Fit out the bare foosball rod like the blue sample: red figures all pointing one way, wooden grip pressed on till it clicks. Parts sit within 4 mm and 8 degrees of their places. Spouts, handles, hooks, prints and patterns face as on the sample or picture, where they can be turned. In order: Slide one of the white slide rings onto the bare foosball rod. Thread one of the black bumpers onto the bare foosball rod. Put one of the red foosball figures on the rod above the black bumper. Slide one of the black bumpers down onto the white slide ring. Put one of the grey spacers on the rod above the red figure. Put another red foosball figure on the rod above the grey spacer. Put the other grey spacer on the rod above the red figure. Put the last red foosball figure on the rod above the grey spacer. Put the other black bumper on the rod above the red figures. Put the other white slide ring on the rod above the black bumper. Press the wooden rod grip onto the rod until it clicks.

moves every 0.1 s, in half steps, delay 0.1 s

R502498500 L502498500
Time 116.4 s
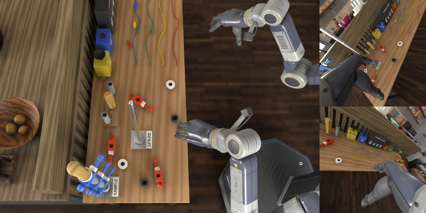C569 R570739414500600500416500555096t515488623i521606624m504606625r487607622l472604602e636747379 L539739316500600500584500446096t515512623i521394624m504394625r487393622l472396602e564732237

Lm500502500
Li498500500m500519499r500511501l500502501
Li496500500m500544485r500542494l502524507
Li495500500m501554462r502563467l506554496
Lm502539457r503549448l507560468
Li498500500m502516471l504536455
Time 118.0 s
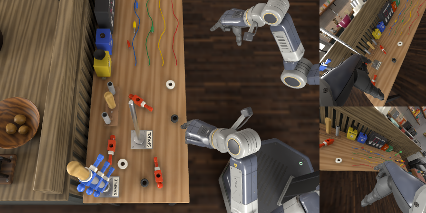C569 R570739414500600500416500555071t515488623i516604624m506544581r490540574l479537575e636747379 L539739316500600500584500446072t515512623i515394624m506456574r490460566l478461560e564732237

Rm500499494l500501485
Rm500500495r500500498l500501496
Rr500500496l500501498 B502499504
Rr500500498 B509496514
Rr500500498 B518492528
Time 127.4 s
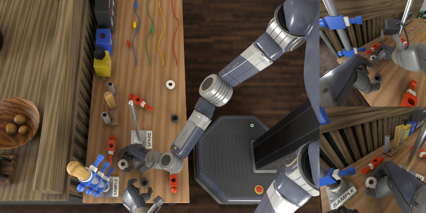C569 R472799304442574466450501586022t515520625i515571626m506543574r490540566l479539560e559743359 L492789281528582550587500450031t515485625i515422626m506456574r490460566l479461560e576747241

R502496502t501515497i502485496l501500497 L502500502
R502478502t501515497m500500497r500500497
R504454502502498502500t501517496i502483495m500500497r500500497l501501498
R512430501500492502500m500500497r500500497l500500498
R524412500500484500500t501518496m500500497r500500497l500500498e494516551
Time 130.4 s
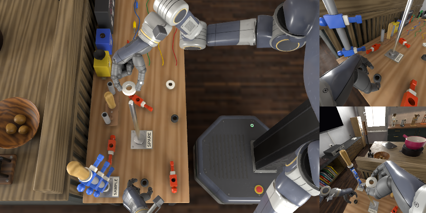C569 R486688337500574433400500500021t515521624i516570625m506545562r490543556l478542551e538719400 L492789281528582550587500450031t515485625i515422626m506456574r490460566l479461560e576747241

R510504505
hold
hold
hold
R504500482 L502510504
R505500465 L505520508t500495500i500504500
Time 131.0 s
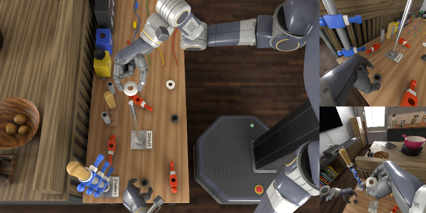C569 R487689337499574433400500501021t515521624i516570625m506545562r490543556l478542551e538720400 L492789281528582550587500450031t515485625i515422626m506456574r490460566l479461560e576747241

R504502459 L507526509t500494500i500505500
R503506466 L507528509i500505500
R502510482 L507528511t500495500i500505500
R504512496t503518496 L507522509t500495500i500505500
R502514502 L505512506t500495500i500505500
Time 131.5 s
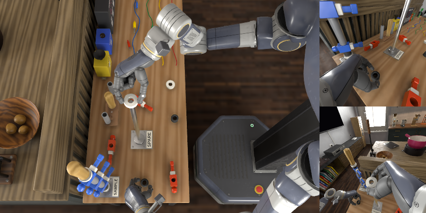C569 R487691329500574433400500501021t515521624i516570625m506545562r490543556l478542551e538721396 L493797284529582550587500450020t515478625i516429626m506456574r490460566l479461560e577750244

R502518502 Lt500495500i500505500
R502530502 Lt500499500i500501500
R502546502 Lt500493498i500507498l500500499
R502570500 Lt500486496i501514496m500500497r500500497l500500497
R502590500 L502494500t501482495i502517495
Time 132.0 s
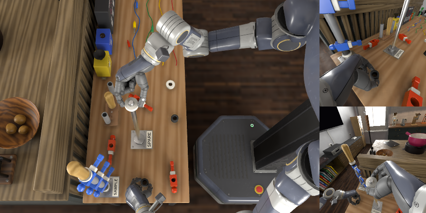C569 R487700329499574433400500501020t517522624i516570625m506545562r490543556l478542551e543730397 L493798284528582550587500450015t515475625i515432625m506456574r490460566l479461559e577750244

R502600502 L502478502m500500497r500500497l501500497
R502604500e557566511 L502456502i503518495m500500497r500500497
R502606500 L500430504m500500497r500500497l500500498
R502606502 L499410508500498500500m500500497r500500497l500500498e496480476
R502608500 L497400512500496500500e490476475
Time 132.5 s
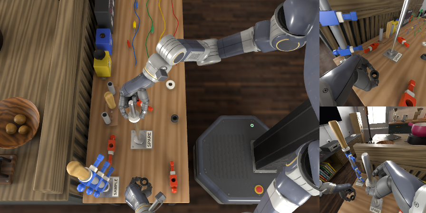C569 R487729329499574433400500500020t517521624i516570625m506545562r490543556l478542551e559749399 L493786285528582550587500451014t515474624i516433625m506456568r490460561l479460555e577748240

R502606500 L498398518t502483495i502517495m500500497r500499497l500499498e484476479
R502606502 L496398522500496500500e478474482
R502606502 L494400527500496500500m500500497l500499498e473470484
R502606500500500500500 L493402529500496500500m500499498r499499499e467466487
R502606500 L493402531502496500500e463462489
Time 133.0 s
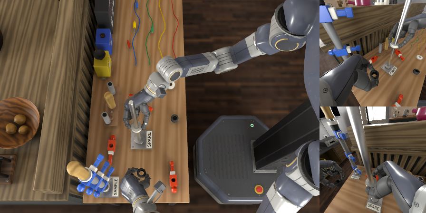C569 R487759329500574433400500500020t517521624i516570625m506545562r490543556l478542551e576760397 L491758290526582550589500454014t515473624i516433625m506456564r491459557l479459552e572740235

R502606502 L493400531502496500500e461458489
R502604500t500518496 L493402531500496500500m500499499r500498499l500499499
R502590500 L493402529500494500500
R502572502 L493402531500494500500
R502550502 L493402531500496500500e456442500
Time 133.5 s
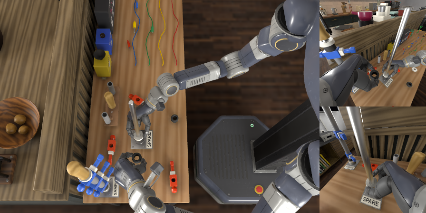C569 R487787329500574433400500500020t516522624i516570625m506545562r490543556l478542551e585763395 L488731298524582552591500458015t515473624i516433625m506455563r490457556l478458551e560727234

R502532502t501514497i501487497 L493402531502496500500e458436500
R502514502t500505499i500495499 L493402531502496500500
R500504500t500499500i500501500 L495402533500496500500
Rt500498500i500502500 L495404535500494500500
R502498502t500497500i500503500 L493408539500494500500
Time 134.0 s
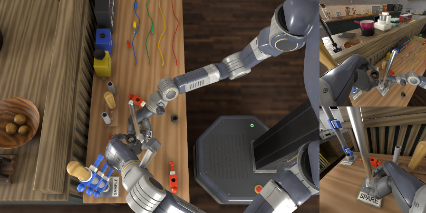C569 R487793329500574433400500500023t515520624i515571626m506545562r490543556l478542551e585763395 L486704307522582553593500462015t515473624i516433625m506454562r490457556l478458551e549709236

R502498502t500496500i500504500 L494422543500496500500e468436523
R500496504t500493500i500508500m500499505r500498504l501498502 L496440547500496502500
R501486516t500495500m500499506l500499503 L500464542
R501474532500498500500t500501500i500501500m500500506r500498506l500498505 L501484536500498500500
R500466550502492500500m500500506r500499505 L502496526
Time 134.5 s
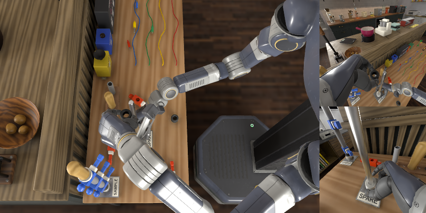C569 R487791331500574433400500500033t515513624i515580626m506544568r490541559l478541554e586764396 L484688318520582554594500465015t515473624i516433625m506454562r490457556l478458551e542697242

R496464563506484499500m500500505r500500504 L501500514
R490470567508474501500m500500504r500500502l501500502
R488480569510468501500r500500502 L502500502
R486484568510466501500r500500502l500500502 Lt503483496
R486486564510466503500
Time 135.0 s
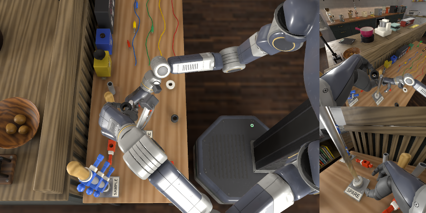C569 R485784349513579440402500479029t515516624i515578626m506544574r490540565l479539558e577759404 L484688321520582554594500466015t515473624i516433625m506454562r490457556l478458551e542697243

R488488563510468503500l500500501e451462538
R490490563510468503500
R488490563509466505500
R489492559509468505500
R492500549509472505500
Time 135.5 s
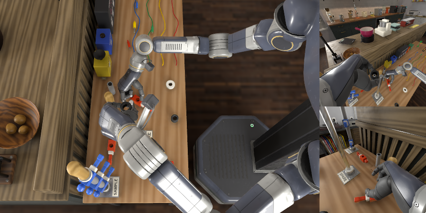C569 R482782366526584452412500452029t515516624i515578626m506544574r490540566l478539559e567751411 L484688321520582554594500466015t516474624i516433625m506454562r490457556l478458551e542697243

R497510534507476505500
R504518518504482504500
R507524505504488502500
R506520499502492502500
R504512498
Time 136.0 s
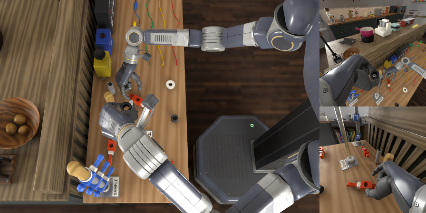C569 R482786374532587463425500434029t515516624i515578626m506544574r490540566l478539559e560745413 L484688321520582554594500466015t516474624i516433625m506454562r490457556l478458551e542697243

hold
hold
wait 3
L504500498
hold
hold
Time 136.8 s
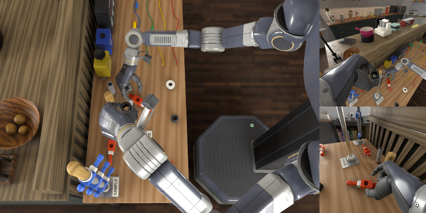C569 R482787374532587463425500434029t515516624i515578626m506544574r490540566l478539559e560745413 L484688321520582554594500466015t516474624i516433625m506454562r490457556l478458551e542697243

L502498500
hold
L504498502t502479493i502521493m500501501
L507498513t504467487i505532486l500500501
L512500527t504463484i506536483
L515504531t504462483i507537482
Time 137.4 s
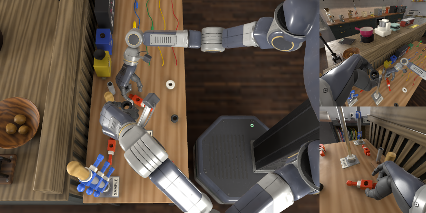C569 R482787374532587463425500434029t515516624i515578626m506544574r490540566l478539559e560745413 L486688324520582554594500466013t516473624i515433625m506455563r490457556l478458551e541697244

L512508527l501500500
L507510515i506538482m500499499
L505512506
L504514500
L504518498
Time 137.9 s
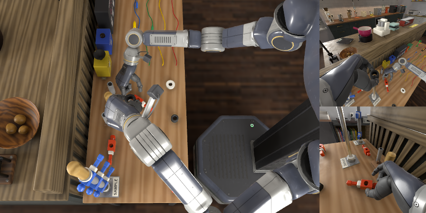C569 R482787374532587463425500434029t515516624i515578626m506544574r490540566l478539559e560745413 L487691328520582554594500466013t516472624i516433625m506454562r490457556l478458551e541700245

L502522500
L502528500e505512493
L502532500
L502534500t501464484
L500526500
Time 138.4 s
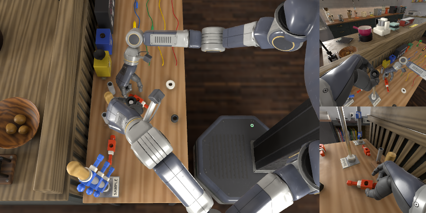C569 R482787374532587463425500434029t515516624i515578626m506544574r490540566l478539559e560745413 L487696328519582554594501466013t518472624i516433625m506454562r490457556l478458551e542703243

hold
L502512500
hold
R502502500 Lt500472489i504530488
R506510497 L502508500t500490498i501511498
R508520495t500504500i500495500 L502504502t501501500i499499500
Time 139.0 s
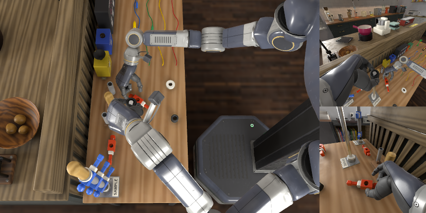C569 R482788374532587463425500434029t515516624i515578626m506544574r490540566l478539559e560745413 L487697327519582554594500466014t517472624i521433626m506454562r490457556l478458551e542704243

R507526493t500505500 L502500504t501502500i496498500
R509530491i500494500 L502498502t501503500i498497500
R509528491t500504500i500494500 L502496500
R507522493t500504500i500494500 L502490500
R506510497t500504500i500494500 L502478500i500501500
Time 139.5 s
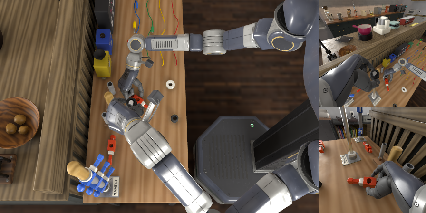C569 R484795372532587463425500434021t515521624i515571626m506544574r490540566l478539559e562747411 L487697328520582554594500466019t517476624i516429626m506454562r490457556l478458551e542703243

Rt500504500i500494500 L502468500t497496500i499505499m500502512r500503510l501503508
Rt499504500i500494500 L504474500i499506499
Rt499500500i500497500 L504488500t498496500i499505500
Rt500505499i501494498m500500499r500500499 L502496500t500496500i500504500l500500502
R502500498t501510497i501490496m500500497r500500497l501500498 Lt501500500i500501500
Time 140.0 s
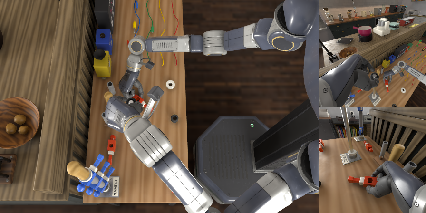C569 R484796372532587463425500434014t515525625i515564626m506544574r490540566l478539559e562748411 L487692328520582554594500466011t515472624i515435625m506457574r490460566l479461559e541700244

Rt501514497i501488496 Lt501495499i501505499m500500499r500500499
Rt501510498i501491498m500500497r500500497l501500497 Lt500498500i500502500m499500500r500499500
Rt500507498i501494498m500500497r500500497 Lt500496499i501504499m500500499
R502494500i501493498m500500497r500500497l500500498 Lt499500500i499500500m500500501r500500501
R502476500m500500497r500500497l500500498 Lt500497499i500504499m501500500r500500499
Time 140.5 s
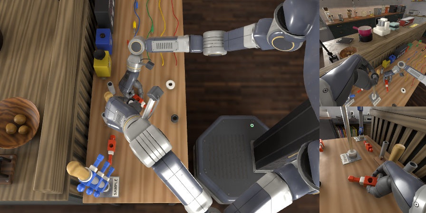C569 R484796372532587463425500434012t515526624i515563625m507544569r490540561l479539556e562748411 L487692328520582554594500466005t516468624i516439625m506457573r490459566l479461560e541700244

R502452500m500500497r500500497l500501498 Lt500491498i501509498m500500497r500500497l500500498
R503426494 L504508500t500500501i500500501m499500500r500501500l501500500
R505406488500502500500t501508499m500500497r500501498l500501498e493488517 L504518500t499504501i499495501m499500501r500500501l500500501
R506396479t501510498i501491497e489484517 L502532500m500500502l500500501
R508396473500502500500t502512498i502489497m500501498l500501498 L502552500t498507501i499493501
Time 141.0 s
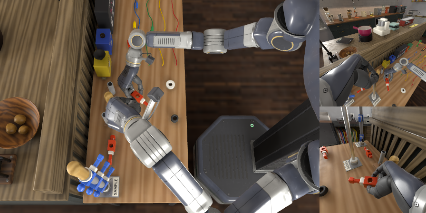C569 R484778370531588463424500435012t515526624i515563625m507544565r490541558l479541553e562746414 L487693328519582554594501466000t517464623i516443624m506457574r490460566l479461560e542702244

R507400467t502513497i502487496m500501498r499501499 L502578500t497507502i498493502
R507402461500502498500t501515496i502486496 L502606500t496505501i498493502e521560490
R510402459500504498500t501517496i502484495r499501499 L500608500t498495499i500503500m500500499r500500499l500500499e525562490
R515400461500504500500r500501499 L502598500t499487496i501509497m500500497r500500497l500500497e524556494
R515400465498504500500 L504596500t499484495i501511496l501500497e524556498
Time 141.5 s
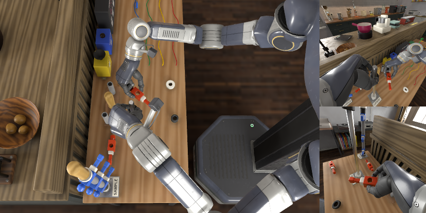C569 R487750360530588463422500437012t515527624i515563625m507545563r490542556l478541551e556740414 L487711328519581555594501466005t518468624i517440624m506457573r490460565l479461559e547715242

R513398467498504498500 L504598500i501510497m500500497r500500497e526556500
R511400469500506498500 L504606500t498485495i501511497m500500497r500500497l501499498e528556502
R507400469500506500500 L504608500m500500497l501500498e530556503
R501398470500506500500 L504608500m500500497r500500497l500500498e531554505
R497396470500506500500 L504608500m500500497l500500498e531550507
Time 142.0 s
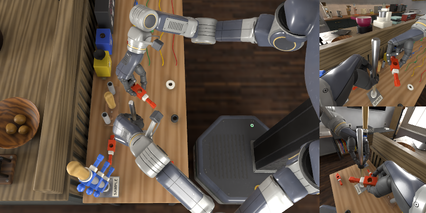C569 R490722351528588461419500441012t515527624i515563625m507545563r490543556l478541551e546727413 L487732328518581555594502466004t519468624i516442624m506456569r490460561l479461555e553728242

R493398470500506500500 L504608500i501510497m500500497r500499497l500500498e531548509
R491400471498506500500 L504608500t498486496m500500497l500499498e531546511
R489400467498506500500 L504608500i501509498m500500497e531544511
R487404463500506500500 L504608500i501508498m500499498r499499499l500499499e529542513
R490422455500506500500 L506610499496500496500t497487496l500499499e529540515
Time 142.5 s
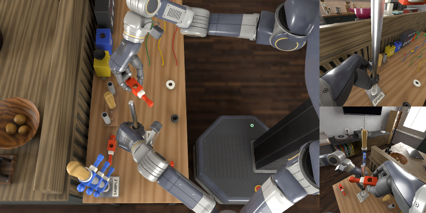C569 R488694342526588459416500446012t515527624i515563625m507545563r490543556l478541551e535706407 L486754328518581555594502466004t520468624i517442623m507456564r490459557l479460552e561739244

R492444453500506500500 L506610499t496488496i500506498m500499499r500499499e527536516
R496476456500506500500 L506610499t496489497i500505499r500499499l500499499e526534518
R501502464 L506610499r500499499e524532520
R502512478 L506602499t496488496i500506498e520526518
R501510490 L506590499
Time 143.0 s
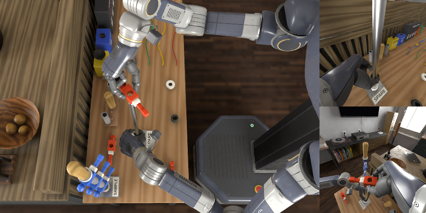C569 R486685331524588459414500449012t515527624i515563625m507545563r490543556l478541551e533699400 L486774328518581556594502467004t520468624i517443623m507455563r490458556l478458551e566745247

L506574499
R502502500 L506554497t497490497i501505499
L503522490t499497499i500502500
L500494480496500498500t500501500i500499500
L499474468496494498500t500503500i500498500
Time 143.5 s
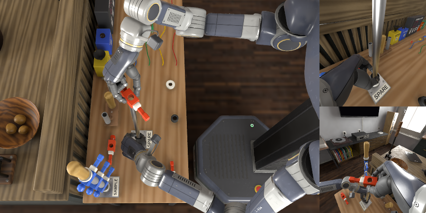C569 R487686330524588458414500449012t515527624i515563625m507545563r490543556l478541551e533701400 L487785327519581555594501466005t521468624i517441624m507455563r490457556l478458551e568748249

L503456462500486500500t500505500i500498499
L517458462500478500500t498512500i499488501m500501504r500500503l500501503e532504475
L531470461500472500500t497511501i499487502m500501506r500501504
L537482463500468500500t496508501i499489502m500500506r500502507l501502506
L539490464500466500500m500500506l500501503
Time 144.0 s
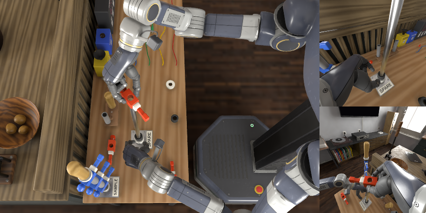C569 R487686329524588458414500449012t515527624i515563625m507545563r490543556l478541551e533701400 L490776316508582557599500485022t518480624i516429625m507456567r490458559l478459554e580752245

L541494464498466500500t498501500i500497500m500500505r500500503l500500503
L543494464498466498500m500501504r500500502l500500502
L543494464500466498500i500499500r500500502e572532544
L541494466500466500500e571530558
L539496468500470500500r500500501l501500501e565528571
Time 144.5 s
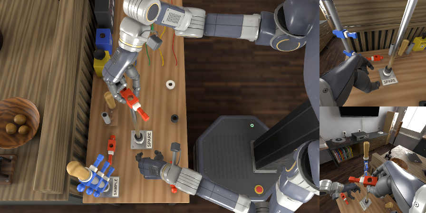C569 R486686330524588458414500449012t515527624i515563625m507545563r490543556l478541551e533701400 L500774306489582557598500519026t516482625i515424625m507457574r490459565l478460558e602762256

L536498473498472498500e556520567
L532494473498474498500e544508538
L532492473500476500500l500501501e535496489
L530496477500480500500e527488459
L522498482500484498500e517488464
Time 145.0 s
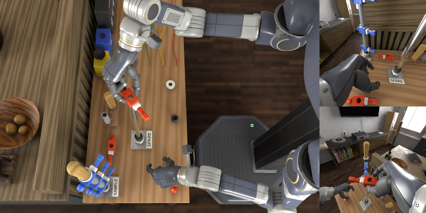C569 R486686330524588458414500449012t515527624i515563625m507545563r490543556l478541551e533701400 L508772298474582552590500544026t516482625i515424625m507457574r490459566l479461559e614763261

R502498500 L515496489500490498500e508490475
L510498495500494500500e502492480
L506498497e499496488
Le498500496
hold
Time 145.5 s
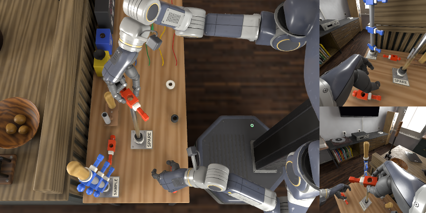C569 R486686330524588458414500449012t515527624i515563625m507545563r490543556l478541551e533701400 L510771295471582550586500551026t516482625i515424625m507457574r490459566l479461560e616761256

hold
R502500502496502498500
R502500502491502495500
R502502502490500495500
R502502504490500495500
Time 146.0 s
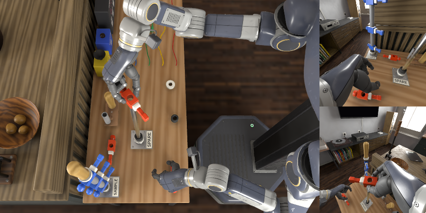C569 R486687329526585455413500450012t515527624i515563625m507545563r490543556l478541551e533703400 L510771295471582550586500550026t516482625i515424625m507457574r490459566l479461560e616761255

R502504504491500495500
R502508502493500495500
R502510500
R502512500498500500500
R502514502
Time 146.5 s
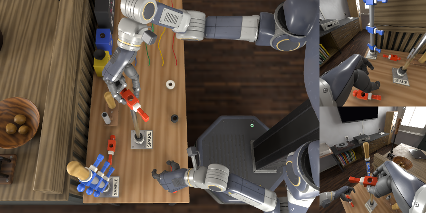C569 R486688330529581450413500450012t515527624i515563625m507545563r490543556l478541551e534706400 L510771295471582550586500550026t516482625i515424625m507457574r490459566l479461560e616761256

R502514502
R502510500
hold
hold
hold
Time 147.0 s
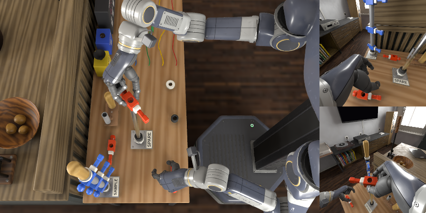C569 R486692330529581449413500450012t515527624i515563625m507545563r490543556l478541551e535709401 L510771295471582550586500550026t516482625i515424625m507457574r490459566l479461560e616761256

hold
R504518502t502520493i504481493
R504542502t504532487i506470486m500500501
R502568500t504536483i507465482
R502586500t505537483i507463481e523558512
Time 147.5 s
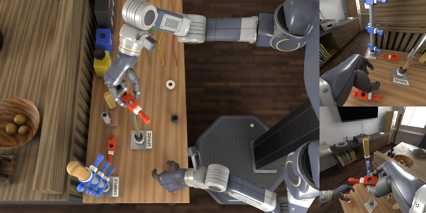C569 R486698330529581449413500450011t515528624i516563625m507545563r490543556l478541551e537716402 L510771295471582550586500550026t516482625i515424625m507457574r490459566l479461560e616761256

R502596500t504534485i507465483m500500499e529564513
R502602500t503527490i505472489r500501499l500501499e533566507
R502604500t502519494i503480493m500501498e536564503
R502602500t502518495i503481494m500500499e538560503
R502602500t503520494i504479493
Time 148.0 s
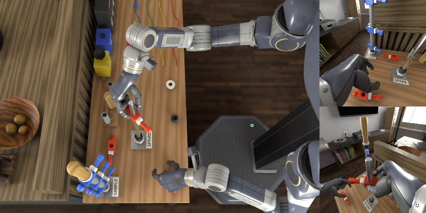C569 R486726330529581449413500450011t515528624i515563626m507546562r490543555l478542550e546734404 L510771295471582550586500550026t516482625i515424625m507457574r490459566l479461560e616761255

R502602500t502519495i503481494m500500501
R502602500t503521494i503480493l500499501
R502604500t504525491i504476490
R502604502t503521493i503480492
R502602500
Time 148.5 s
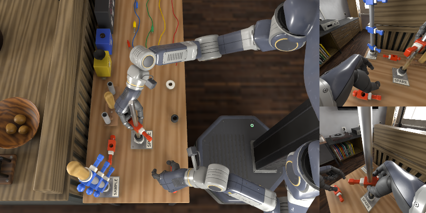C569 R486755330529581449413500450011t514528624i522562626m507546562r490543555l478542551e558747402 L510771295471582550586500550026t516482625i515424625m507457574r490459566l479461560e616762256

R504600498t505524492i499475489e530524493
R502592500t505520494i503479493e524518496
R502570502t504519495i503482494
R502546500t503523493i504478492
R502528500t503526491i505474490
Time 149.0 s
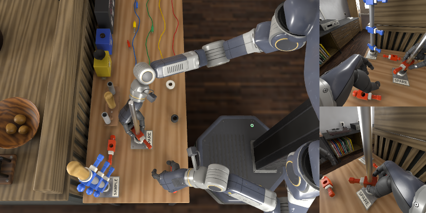C569 R486779330529581449414500450012t516527624i515563626m507546562r490543555l478542551e564752401 L510771295471582550586500550026t516482625i515424625m507457574r490459566l479461560e616761255

R502522500t502519494i503481493
R502520500i503482494
R504526500t502523492i504479492
R504522500t501527490i505476490
Rt500531488i505472488
